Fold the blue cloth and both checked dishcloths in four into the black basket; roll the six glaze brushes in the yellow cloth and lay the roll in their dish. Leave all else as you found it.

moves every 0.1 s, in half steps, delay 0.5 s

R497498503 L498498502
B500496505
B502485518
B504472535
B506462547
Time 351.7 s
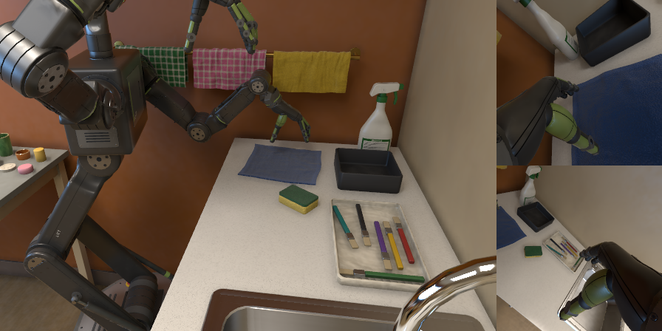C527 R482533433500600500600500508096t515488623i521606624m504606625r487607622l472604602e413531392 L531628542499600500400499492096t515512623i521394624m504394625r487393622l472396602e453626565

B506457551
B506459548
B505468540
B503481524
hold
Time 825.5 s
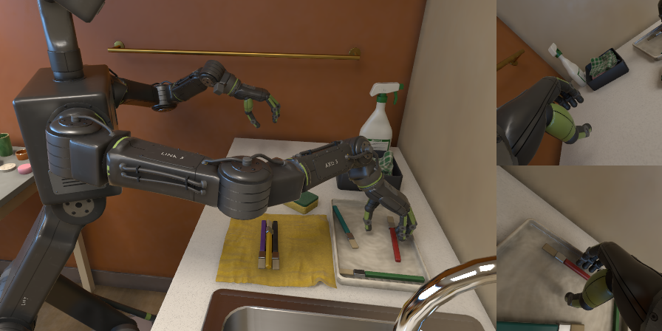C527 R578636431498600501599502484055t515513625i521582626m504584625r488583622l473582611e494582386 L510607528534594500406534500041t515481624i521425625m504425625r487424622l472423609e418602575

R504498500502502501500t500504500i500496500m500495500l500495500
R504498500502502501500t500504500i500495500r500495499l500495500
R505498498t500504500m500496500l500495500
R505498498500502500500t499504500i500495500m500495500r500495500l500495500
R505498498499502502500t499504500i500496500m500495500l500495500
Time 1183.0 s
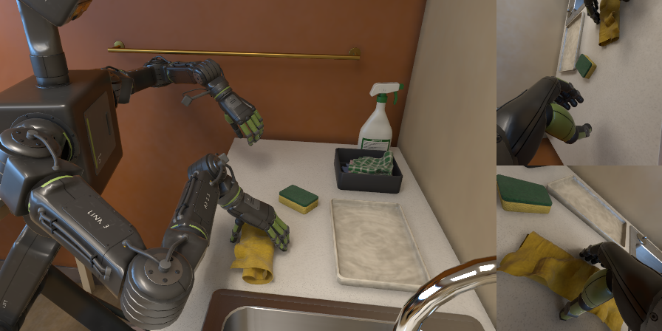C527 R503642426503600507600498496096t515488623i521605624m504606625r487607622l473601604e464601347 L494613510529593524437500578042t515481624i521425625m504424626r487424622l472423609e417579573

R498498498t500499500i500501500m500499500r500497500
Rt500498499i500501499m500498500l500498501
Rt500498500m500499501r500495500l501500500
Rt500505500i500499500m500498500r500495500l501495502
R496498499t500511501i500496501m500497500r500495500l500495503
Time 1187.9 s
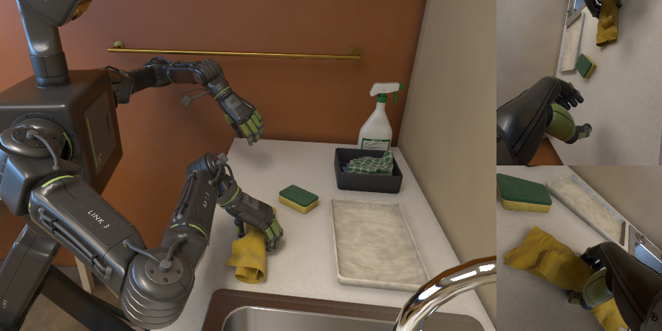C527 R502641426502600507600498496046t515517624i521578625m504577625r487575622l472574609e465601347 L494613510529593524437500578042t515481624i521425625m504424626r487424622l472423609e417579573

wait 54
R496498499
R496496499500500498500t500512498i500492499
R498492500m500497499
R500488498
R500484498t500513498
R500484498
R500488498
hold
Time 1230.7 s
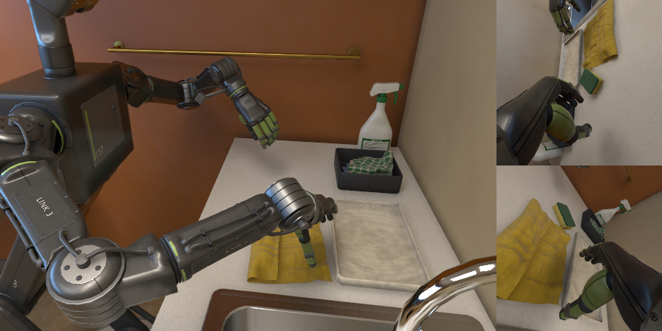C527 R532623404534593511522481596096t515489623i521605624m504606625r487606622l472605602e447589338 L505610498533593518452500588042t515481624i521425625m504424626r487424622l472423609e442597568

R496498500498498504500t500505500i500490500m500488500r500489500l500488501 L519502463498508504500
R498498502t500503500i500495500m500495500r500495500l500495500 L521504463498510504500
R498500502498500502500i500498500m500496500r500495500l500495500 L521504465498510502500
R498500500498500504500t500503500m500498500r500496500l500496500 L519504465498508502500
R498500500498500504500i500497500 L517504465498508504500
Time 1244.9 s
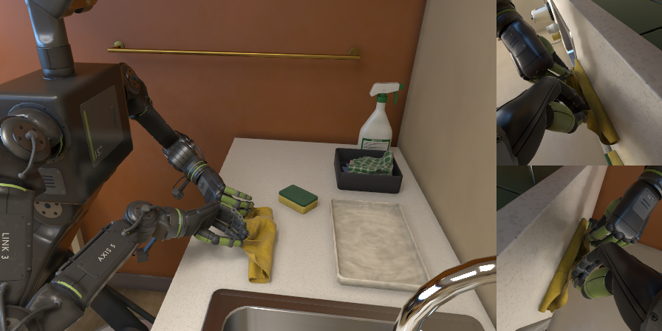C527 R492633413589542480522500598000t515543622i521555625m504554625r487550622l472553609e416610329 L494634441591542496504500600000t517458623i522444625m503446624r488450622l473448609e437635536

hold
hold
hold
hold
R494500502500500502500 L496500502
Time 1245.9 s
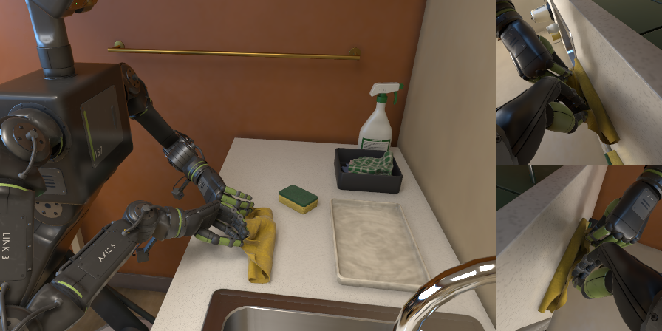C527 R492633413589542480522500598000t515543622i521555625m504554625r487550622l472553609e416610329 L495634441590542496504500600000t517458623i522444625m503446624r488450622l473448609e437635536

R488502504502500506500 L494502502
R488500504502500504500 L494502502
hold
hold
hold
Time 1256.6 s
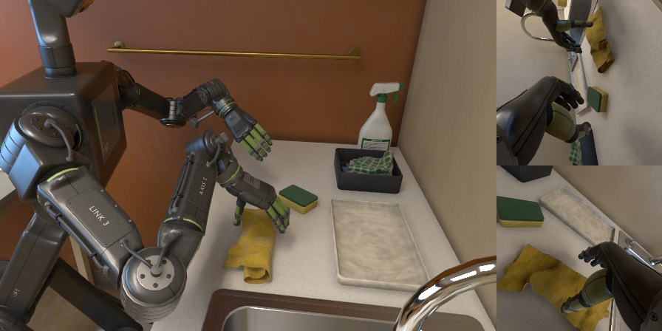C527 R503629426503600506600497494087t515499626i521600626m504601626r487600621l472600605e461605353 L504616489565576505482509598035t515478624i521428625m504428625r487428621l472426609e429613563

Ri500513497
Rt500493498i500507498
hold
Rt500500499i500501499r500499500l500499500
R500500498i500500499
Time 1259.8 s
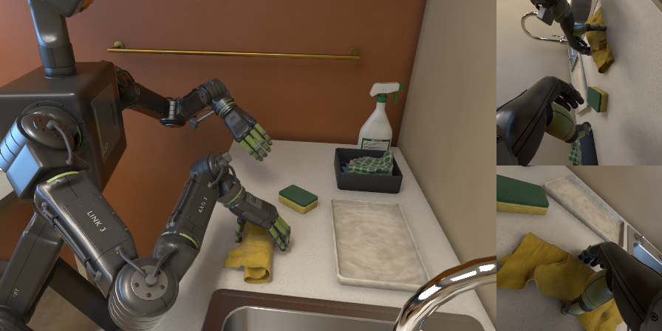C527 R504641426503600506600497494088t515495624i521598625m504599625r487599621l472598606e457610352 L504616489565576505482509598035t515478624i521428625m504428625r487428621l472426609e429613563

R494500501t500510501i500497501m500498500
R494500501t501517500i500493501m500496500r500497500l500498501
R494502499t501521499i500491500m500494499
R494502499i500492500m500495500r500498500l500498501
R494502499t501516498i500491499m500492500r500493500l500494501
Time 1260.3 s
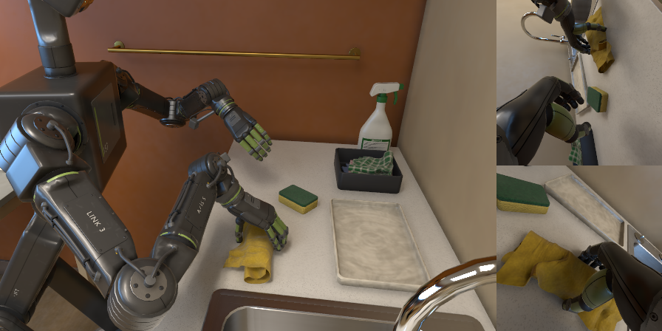C527 R503641426503600506600498494077t515501625i521593626m504594625r487593621l472593608e457610352 L504616489565576505482509598035t515478624i521428625m504428625r487428621l472426609e429613563

R494500499i500491499m500491500r500490500l500490501
R494500499t500505499i500494499r500491500
R494500499t500499500i500497500m500498500r500497500l500498500
R492500500t499494500i500499500r500501500l500502500
R492500500t499490500i500501499m500501500r500502500l500503499
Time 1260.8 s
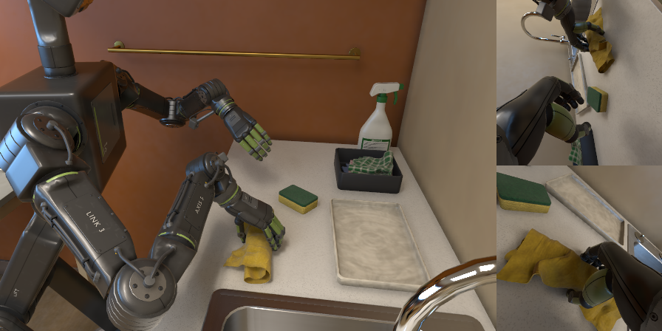C527 R502641427503600506600498494051t516520624i521584626m504588625r487589621l472590609e457610352 L504616489565576505482509598035t515478624i521428625m504428625r487428621l472426609e429613563

R492500500t499492500i500499499m500499500r500499500l500500499
R492500500t499493501r500499500
Ri500498500
hold
R496502499t500496500
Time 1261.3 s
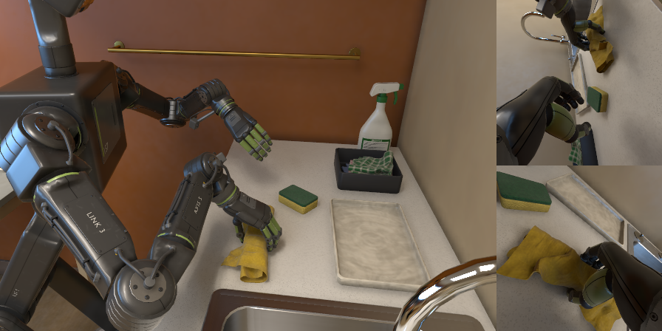C527 R501641426503600506600498494047t516519624i521581626m504582625r487582621l472583610e456610351 L504616489565576505482509598035t515478624i521428625m504428625r487428621l472426609e429613563

Rt500496500
hold
Rt500498500i500498501m500498500r500498500l500499500
Rt500505500i500497500r500494500l500494500
R496502501500500500500t501513498i500493499m500497499
R496500501500500502500t501522496i500489498m500495499r500495500
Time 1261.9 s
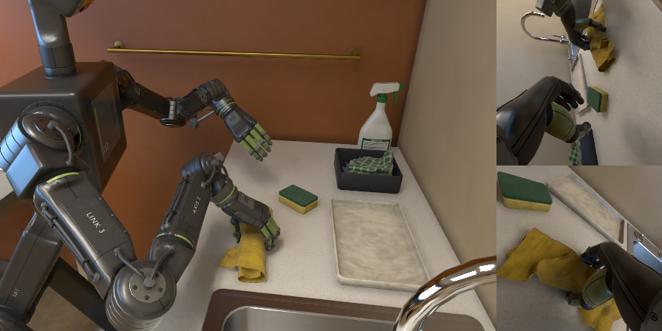C527 R500641426503600506600498494051t515514624i521580625m504581625r487581622l472583609e456610351 L504616489565576505482509598035t515478624i521428625m504428625r487428621l472426609e429613563

R496500499t501521496i500490499m500494499r500496500l500497500
R498500500i500489499r500496500
R496500499500500502500t501519497l500498500
Rt501519496i499488498m500495499r500496500l500498500
R496502501m500494499
R496500501t501512497i500490499m500494500r500495500l501496500
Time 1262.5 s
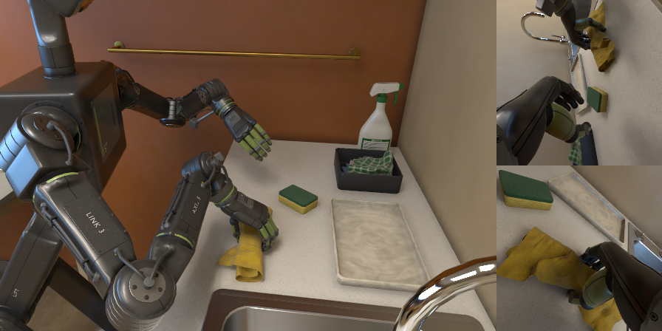C527 R499642427501600506600499494043t515519624i521578625m504577625r487576622l472577609e456610352 L503616489565576505482509598035t515478624i521428625m504428625r487428621l472426609e429613563

R496500501500500502500t501505499r500495500l501496500
Rt500501501i500495500r500495500l500496500
R496500499t500498502r500496500l500496500
Rt500496502i500498500m500499501r500496500l500496500
Rt500497501l500496500
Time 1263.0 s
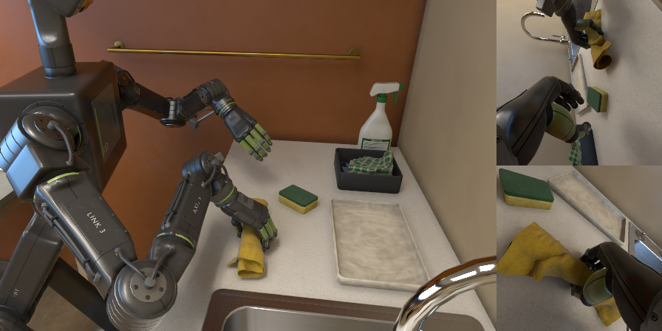C527 R499642427501600505600499494022t516534621i521571624m504572624r487572622l472574609e456611352 L504616489565576505482509598035t515478624i521428625m504428625r487428621l472426609e429613563

Rt499498501r500497500
Rt499498500
Ri500499500l500499500
Rt500499500
hold
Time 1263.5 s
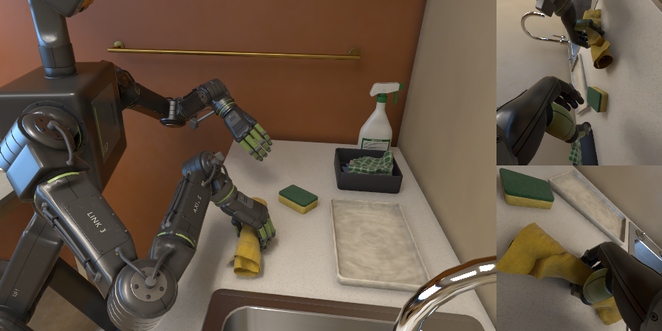C527 R499642427500600505600500494022t516531623i521568625m504569624r487565622l472567609e457611352 L504616489565576505482509598035t515478624i521428625m504428625r487428621l472426609e429613563

hold
hold
R498498500500500500500t500501500m500499501
Rt500505499i500497499m500498500
R498500500t501510498i500495499m500497500
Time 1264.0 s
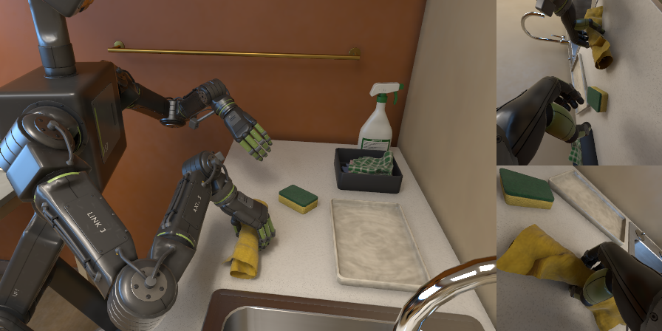C527 R499642427500600505600500494024t515528624i521567625m504569624r487563622l472565609e457611352 L504616489565576505482509598035t515478624i521428625m504428625r487428621l472426609e429613563

R498500500502500502500t501514496i500492498m500495499r500499499l500499500
Rt501513496
R500500500i499492498m500496499r500498500l500498500
Rt500509497r500498500
R500498500
R500498498
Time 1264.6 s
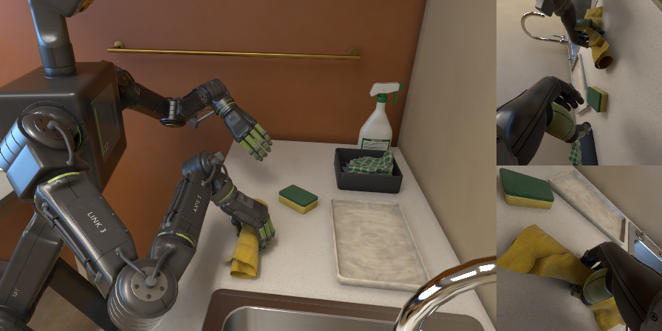C527 R499642427500600505600500494020t515531623i521566625m504567625r487563622l472565609e457611352 L504616489565576505482509598035t515478624i521428625m504428625r487428621l472426609e429613563

Ri500492498r500499500
Rl500499500
hold
Rt501510497m500497499r500499500
R500498500
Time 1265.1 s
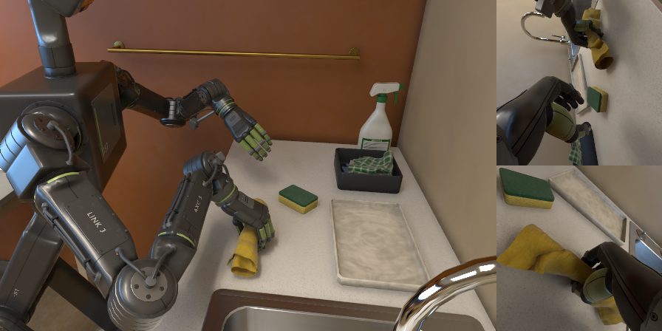C527 R499642427499600505600501494012t516536622i521564625m504564624r487561622l472563609e457610352 L504616489565576505482509598035t515478624i521428625m504428625r487428621l472426609e429613563

R500488500
R504476499
R517468498t500505499i500495499m500498500
R531464497t499500500i500497499m500499500l501499500
R550468495t500503500i500496499r500499500
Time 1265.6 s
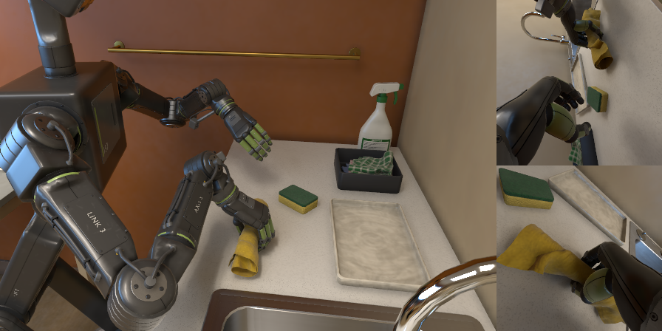C527 R499642427499600505600501494012t516536622i521564625m504564624r487561622l472563609e457610352 L504616489565576505482509598035t515478624i521428625m504428625r487428621l472426609e429613563

R567474492t500505499i500494499m500498500l500498500
R586478492t500508498l500499500
R598480493t500509497i500493498m500497499r500498500l500498500
R603484498t500508498m500497499e532476530
R603488504t500505499i500495499m500498500e535476538
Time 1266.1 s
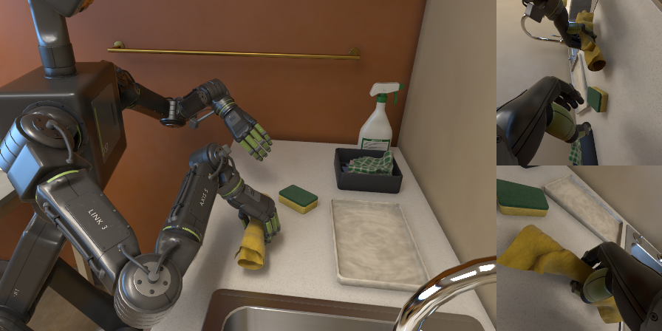C527 R504636426499600505600501494013t516535623i521564625m504564625r487561622l472563609e459608353 L504616489565576505482509598035t515478624i521428625m504428625r487428621l472426609e429613563

R602492512t500503499i500496499m500499500e536480551
R601496516t500502500e536480559
R599500515t499501500i500497500r500498499l500498500
R595502515t499501500i500498500
R585506512
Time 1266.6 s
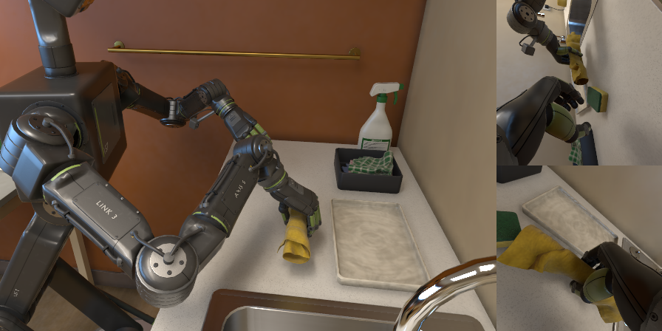C527 R525631425499600505600502494013t516535623i521563625m504563625r487560622l472561609e466602358 L504616489565576505482509598035t515478624i521428625m504428625r487428621l472426609e429613563

R572512507t499501500
R555518502
R537520498
R521522498
R511518498
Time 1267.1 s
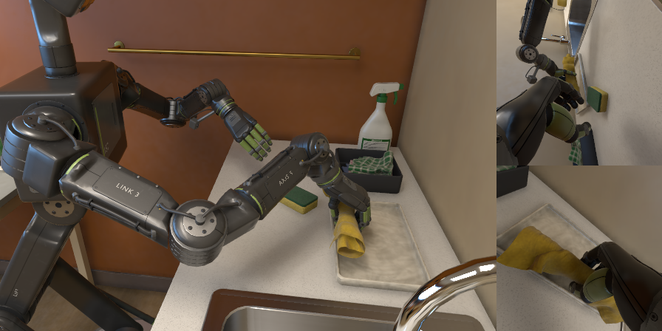C527 R556630428499600505600502494015t516533624i521563626m504562625r487558622l472560609e476596375 L504616489565576505482509598035t515478624i521428625m504428625r487428621l472426609e429612563

R502514498
R498510500r500499500
Rt500501500
hold
hold
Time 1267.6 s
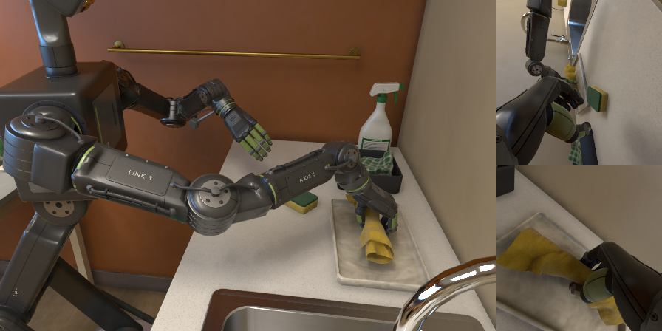C527 R571635429499600505600501494015t515532625i521563626m504562625r487558621l472559609e480593388 L504616489565576505482509598035t515478624i521428625m504428625r487428621l472426609e429612563

hold
R498498498
R501500496
R501502496
R502502498
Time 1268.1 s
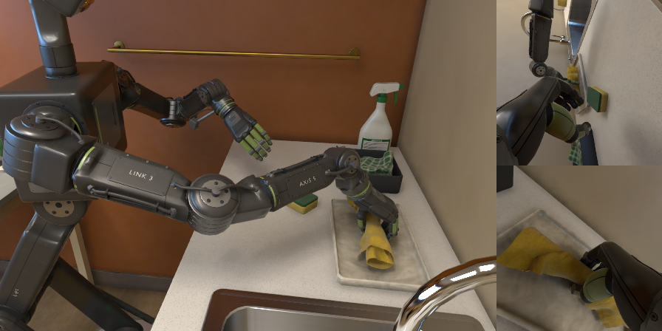C527 R571638429500600505600500494016t515531625i521562626m504562625r487557622l472559609e480593389 L504616489565576505482509598035t515478624i521428625m504428625r487428621l472426609e429612563

R502502498
R500500498
R498502498l500499500
R497498497
hold
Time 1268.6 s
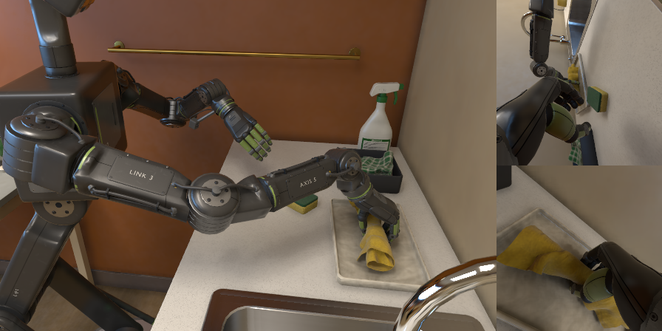C527 R572639429500600505600500494016t515531625i521562626m504562625r487557622l472559609e480593390 L504616489565576505482509598035t515478624i521428625m504428625r487428621l472426609e429612563

R498498500
hold
hold
hold
R496496499
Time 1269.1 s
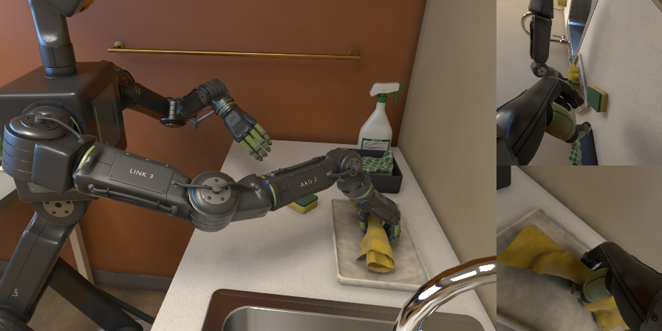C527 R573639429500600505600500494016t515531625i521562626m504562625r487557622l472559609e480593391 L504616489565576505482509598035t515478624i521428625m504428625r487428621l472426609e429612563

R494494499t500500499i500501500m500502501r500504500l500504500
R492494498t500497500i500504500m500504501r500508500l500508500
R492494498t500495500i500505500m500505501r501510500l499510500
R493496496t500494500i500506500m500505500r500509500l500509500
R492496498t500495500m500504500l501506500
R492498498t500496500i500503500m500504500r500504500l501505500
R494498499t500497500i500503500m500504500r500504500l501504500
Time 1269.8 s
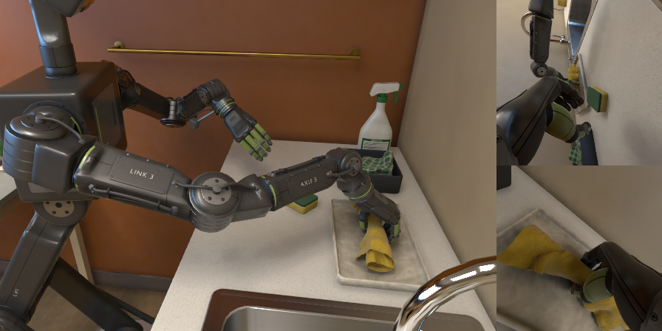C527 R572639429500600505600500494016t515531625i521562626m504562625r487558622l472559609e480593390 L504616489565576505482509598035t515478624i521428625m504428625r487428621l472426609e429612563

R492498498t500497500i500503500m500504500r500504500l500504500
R492496498t500496500i500504500m500504500r500504500l500504500
R492496498t500496500i500504500m500504500r500504500l500504500
R492496498t500496500i500504500m500504500r500504500l500504500
R492498498t500496500i500504500m500504500r500504500l500504500
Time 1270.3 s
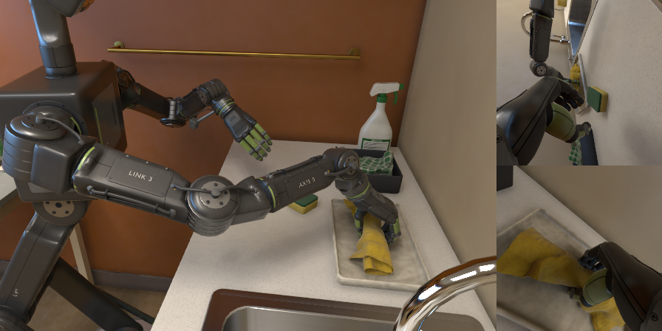C527 R571639429500600505600500494031t515523625i521570626m504570626r487570622l472572609e480594389 L504616489565576505482509598035t515478624i521428625m504428625r487428621l472426609e429612563

R492498498t500496500i500504500m500504500r500504500l500504500
Rt500496500i499504500m500504500r500504500l500504500
hold
Ri500502500
hold
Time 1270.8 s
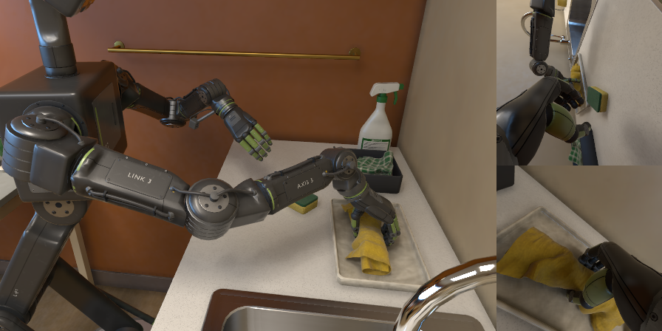C527 R570638429500600505600500494043t515518625i521576626m504576626r487577622l473579609e479595387 L504616489565576505482509598035t515478624i521428625m504428625r487428621l472426609e429612563

hold
Rt500497500i500503500m500503500r500503500l500503500
hold
hold
hold
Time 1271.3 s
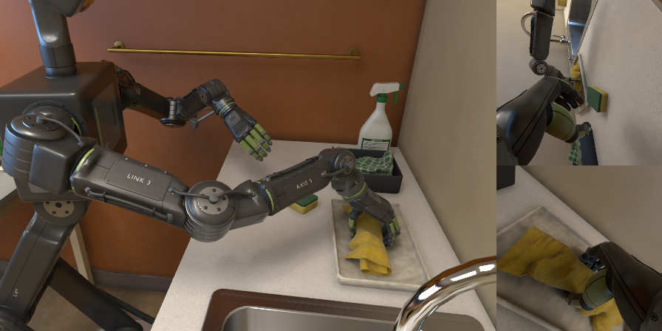C527 R569639429500600505600500494053t515513625i521581626m504581626r487581622l473584609e479595386 L504616489565576505482509598035t515478624i521428625m504428625r487428621l472426609e429612563

Rt500496500i500504500m500504500r500504500l501501500
hold
Rl500502500
Rl499502499
Rt500496500i500504500m500504500r500504500l499505498
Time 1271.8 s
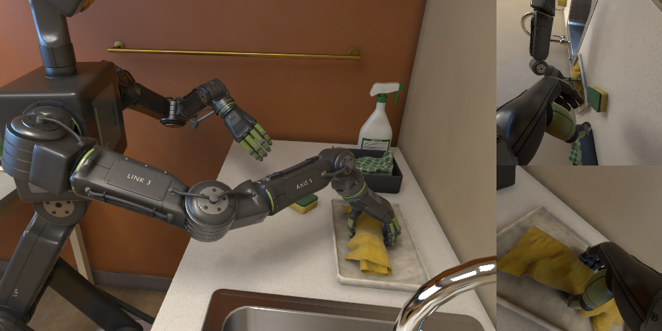C527 R569639429500600505600500494059t515510625i521584626m504584626r487584622l472587609e479595386 L504616489565576505482509598035t515478624i521428625m504428625r487428621l472426609e429612563

hold
hold
hold
hold
hold
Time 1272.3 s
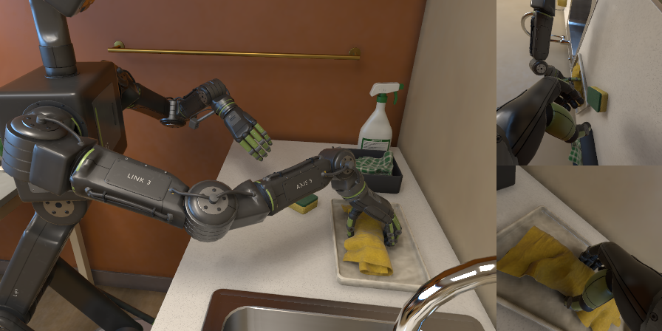C527 R569639429500600505600500494066t515506625i521588626m504588626r487588622l473589609e479595386 L504616489565576505482509598035t515478624i521428625m504428625r487428621l472426609e429612563

R496498499t500493500i500507500m500507500r500507500l500507497
hold
Rm500505499
Rl499506498
Rt500496500i500504500m500504500r500505500l499506497
R496496499t500496499l499507497
hold
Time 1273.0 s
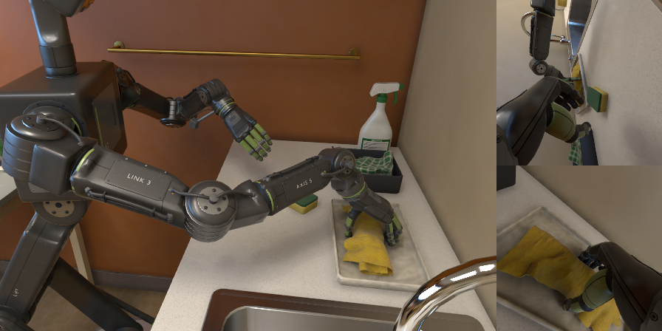C527 R569639429500600505600500494082t515499625i521596626m504595626r487596622l473592608e479595386 L504616489565576505482509598035t515478624i521428625m504428625r487428621l472426609e429612563

hold
R497494497t500498500i500501500m500502500r501501500l500502499
R497490497
R498482500r500501500
R498476500
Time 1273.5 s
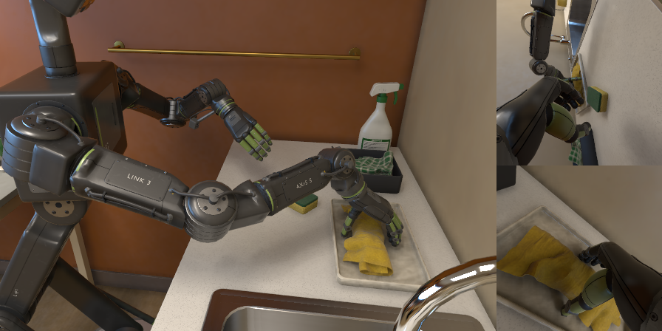C527 R569638429500600505600500494094t515493624i521602625m504601626r487603622l472601604e479595386 L504616489565576505482509598035t515478624i521428625m504428625r487428621l472426609e429612563

R496468499
R494460499
R493454496
R489448494
R484444488
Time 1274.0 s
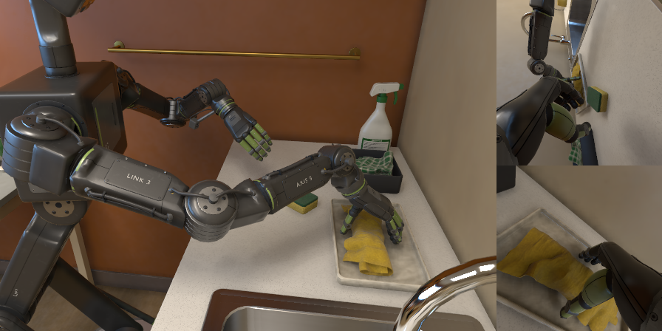C527 R569636429500600505600500494096t514490624i521602625m504603626r488604622l472603603e479595386 L504616489565576505482509598035t515478624i521428625m504428625r487428621l472426609e429612563

R478446487
R473452484
R469458481
R475472482
R488488491
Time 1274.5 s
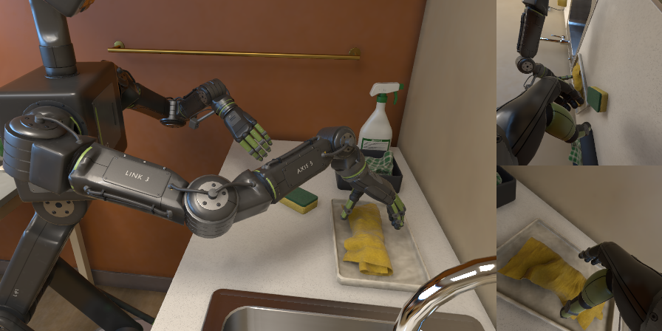C527 R567624429500600505600500494096t515490624i521602625m504603626r487604622l472603603e480591384 L504616489565576505482509598035t515478624i521428625m504428625r487428621l472426609e429612563

hold
hold
hold
hold
R468492489501496494500t501497500i500504499m500503500r500503500l500501499e489506465 Lt500506500i500494500m500494500r500493500l501494500
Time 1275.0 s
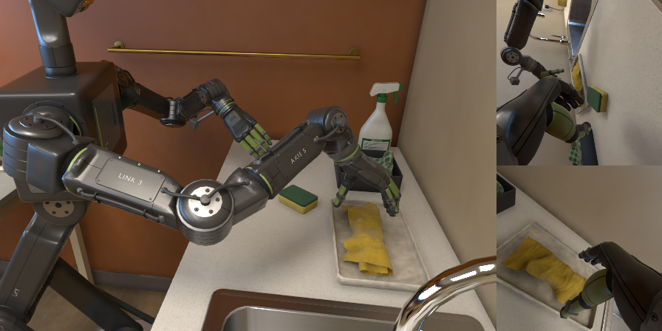C527 R561614424500600505600500494096t515490624i521602625m504603626r487604622l472603603e479589376 L504616489565576505482509598035t515478624i521428625m504428625r487428621l472426609e429612563

R440486477501494488500 Lt500518500i500482500m500482500r500485501l500482499
R429484470501496488500 Lt500529500i500472500m500473500r500473501l499475495
R430484473501496488500 Lt501525500i500474499m500475501r500478500l499478493
R432486473501494488500 Lt501517498m500483499r500486499
R432486473499494487500 Lr500491499
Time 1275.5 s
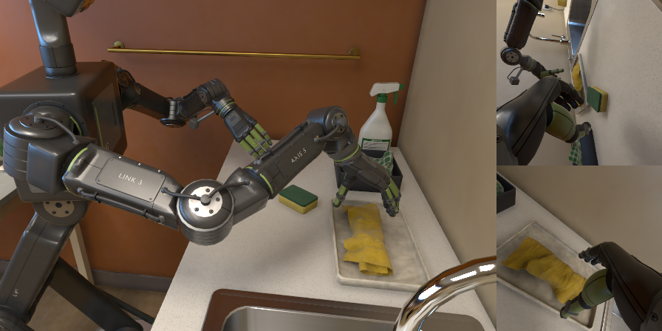C527 R560614425500600505600500494096t515490624i521602625m504603626r487604622l472603603e479589376 L504616489565576505482509598035t515478624i521428625m504428625r487428621l472425609e429612563

R432486475499494487500 Lt500503499
R432486475501496488500 Li500499500
R432484475501496488500e457498446
R430484475501494488500e455492445
R432486475501494488500
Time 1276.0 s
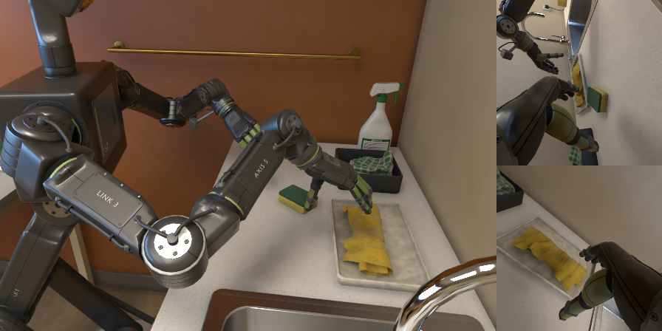C527 R542611417513599506599487499096t516488623i521606624m504606626r487607622l473601604e470594358 L504616489565576505482509598096t515511623i521395624m504396626r487398622l471396602e429612563

R432488475501494488500
R434484475499494487500
R437486478499496487500
R460492487
hold
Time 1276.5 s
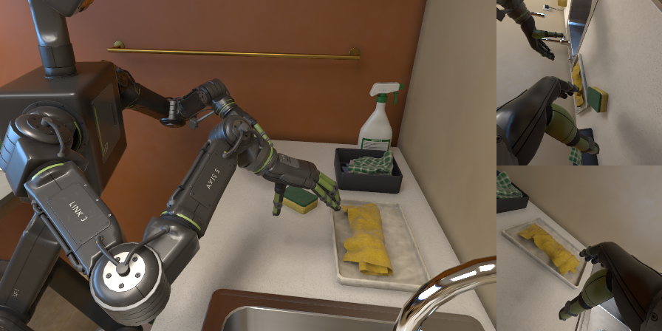C527 R526607411524597507597476504096t516488623i521606624m504606626r487607622l473601604e458595342 L504616489565576505482509598096t515512623i521395625m504394625r487394622l471396602e429612563

hold
hold
R498498502500498500500
hold
L496496501
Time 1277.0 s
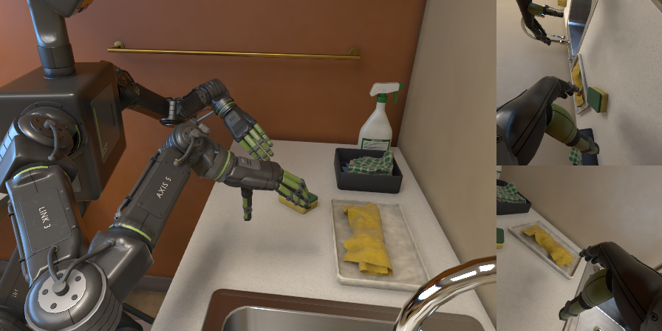C527 R510605405534594508594465507096t516488623i521606624m504606626r487607622l473601604e445592331 L503616489565576505482509598096t515512623i521395625m504394625r487394622l471396602e429613563

hold
L498498502
hold
hold
hold
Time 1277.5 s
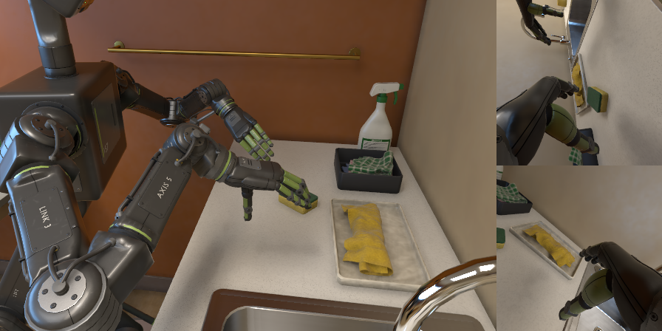C527 R510605406534594508594466508096t516488623i521606624m504606626r487607622l473601604e444592331 L504616489565576505482509598096t515512623i521395625m504394625r487394622l471396602e429613563

hold
hold
hold
hold
hold
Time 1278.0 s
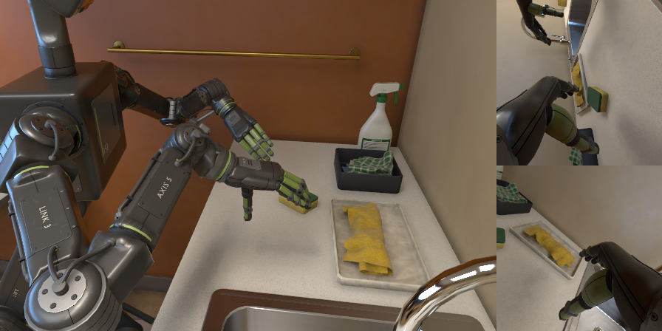C527 R510605406534594508594466508096t516488623i521606624m504606626r487607622l473601604e444592331 L504616489565576505482509598096t515512623i521395625m504394625r487394622l471396602e429613563

hold
hold
